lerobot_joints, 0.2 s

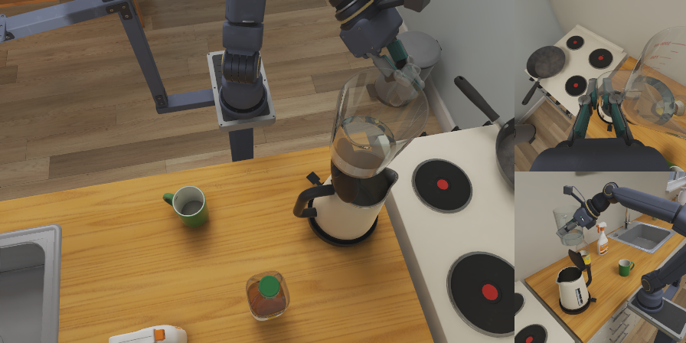R joints 19 -32 27 109 48 54 140, 403 221 462, 63 53 -57, 63 -77 -2, 9. Camera 712 -79 921, -42 8 -91, 19 98 0
{"j1.pos": 19.3, "j2.pos": -31.7, "j3.pos": 27.2, "j4.pos": 109.0, "j5.pos": 47.6, "j6.pos": 54.5, "j7.pos": 139.5, "grip.pos": 9}

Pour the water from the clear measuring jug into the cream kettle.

{"j1.pos": 17.6, "j2.pos": -34.0, "j3.pos": 31.9, "j4.pos": 109.8, "j5.pos": 49.9, "j6.pos": 54.0, "j7.pos": 143.9, "grip.pos": 0}
